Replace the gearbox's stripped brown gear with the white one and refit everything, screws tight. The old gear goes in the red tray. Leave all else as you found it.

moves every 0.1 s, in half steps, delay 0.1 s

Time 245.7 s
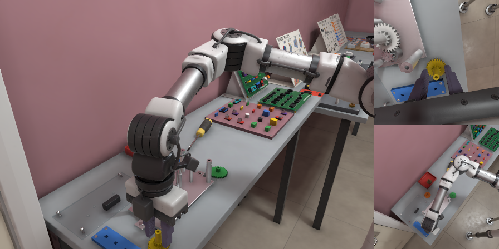C526 R488611353500600500581500441032e527536433

hold
hold
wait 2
R500486500
R498460500
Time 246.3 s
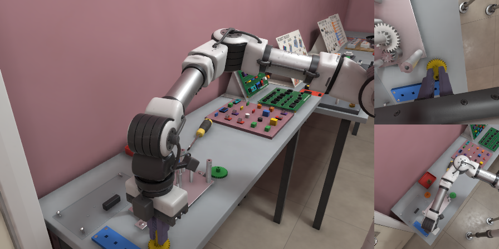C526 R488612353500600500581500441010e527536433

R498436500
R500426500
R500424500
R499424502
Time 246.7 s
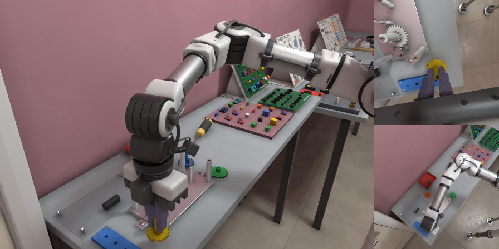C526 R488601352500600500581500441010e529530433

R500430515
R502442539
R503460567
R503480592
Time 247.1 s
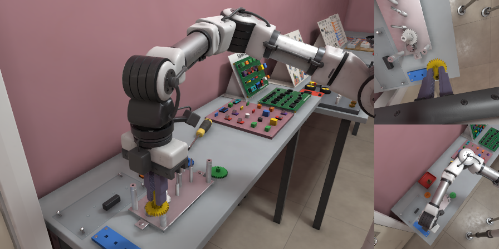C526 R488587356500600500581500441010e532524435

R504496606
R505502610
R504510596
R503526569
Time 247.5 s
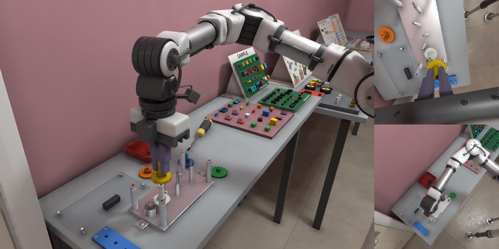C526 R489585375500600500581500441010e541522450

R502538539
R502540516
R501528504
hold
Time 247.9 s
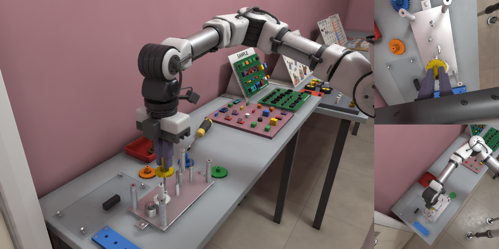C526 R489591385500600500581500441010e545525457

R500504500
hold
hold
R500518500500500500507
R500536500
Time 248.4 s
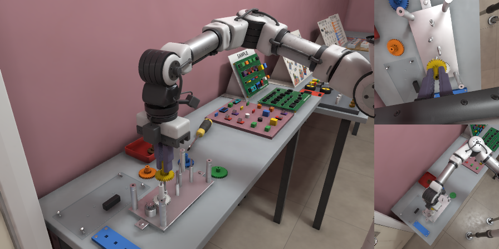C526 R489593385500600500581500441010e545526457

R500546500
R500540500
R500528500
R500518500
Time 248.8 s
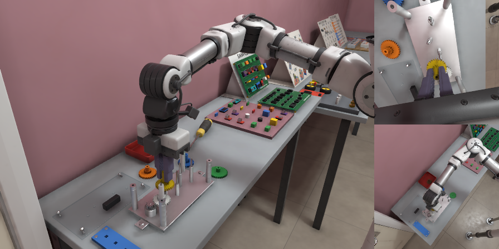C526 R489600385500600500581500441011e544530457

R500512500
R500512500
hold
hold
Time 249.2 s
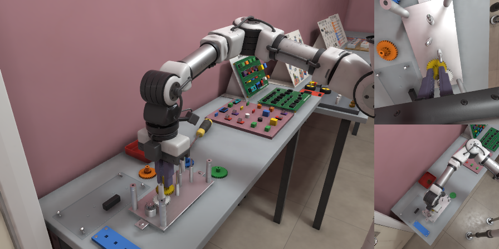C526 R489603385500600500581500441011e544531457

R500504500500500500521
hold
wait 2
R500504500
hold
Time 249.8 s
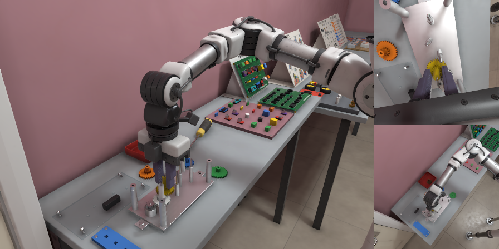C526 R489603385500600500581500441029e543531457

R500492500
R500478500
R500464500
R500458500
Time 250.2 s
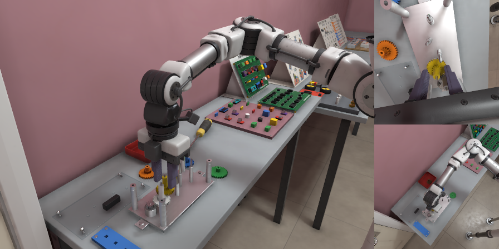C526 R489602385500600500581500441032e544531457

R503456514
R509454537
R519464567
R525480591
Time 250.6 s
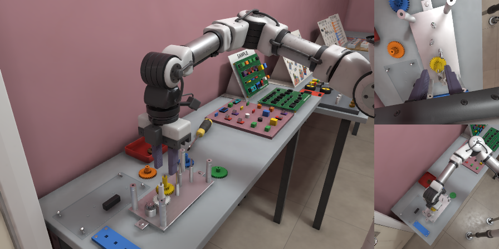C526 R490593388500600500581500441032e547526459

R530496604
R531500606
R533502605
R531500608
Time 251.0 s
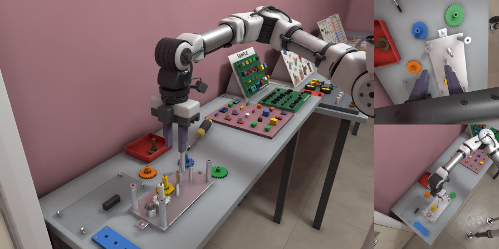C526 R495591407500600500581500441032e561525470

R527518590500500498500
R518550562
R509570529
R502566510
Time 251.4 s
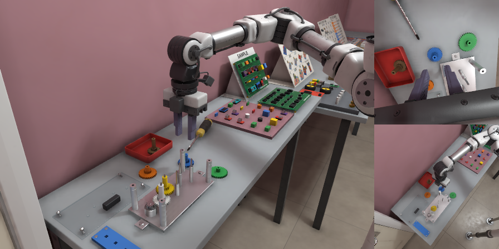C526 R500595425500600500581500441032e574528478

R500544502e497526505
Re497520503
hold
R500500500
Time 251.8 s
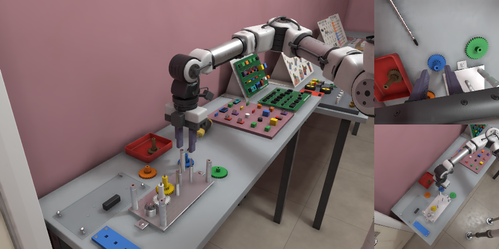C526 R501604427500600500581500441032e574534480

hold
hold
hold
R500516498
R501532498
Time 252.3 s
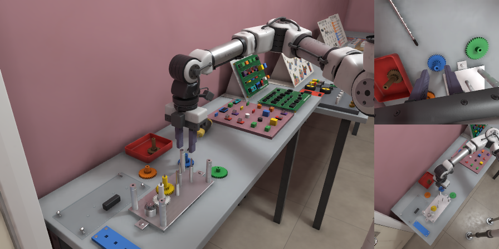C526 R501605427500600500581500441032e574534480

R501542498
R500538500
R500524500
hold
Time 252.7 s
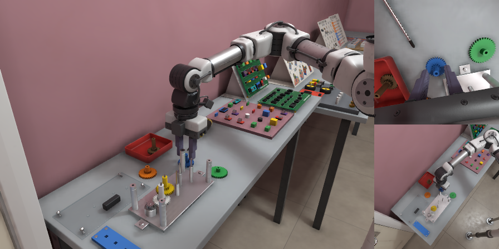C526 R501611426500600500581500441032e573537480

hold
hold
R500500500500500500468
hold
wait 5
